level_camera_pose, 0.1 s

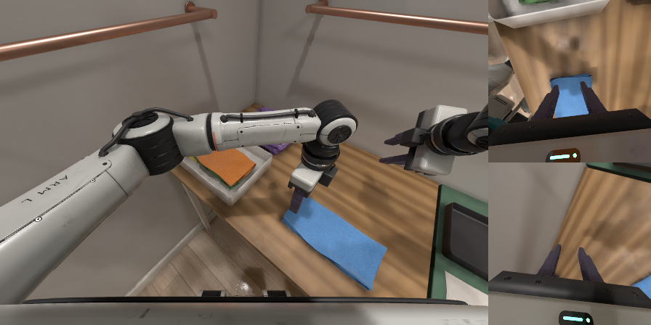R 411 337 323, 23 79 56, -28 61 -74, 44. L 160 430 219, 4 100 -5, 65 1 76, 55. Base. Head 0 50. Camera 1277, 0 77 64, 100 0 0
R603584331523579556472561426044 L540607305504600495565501576055 B500500500 E500500

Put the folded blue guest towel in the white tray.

R603584330523579557472561426044 L541607304504600495566501575055 B500500505
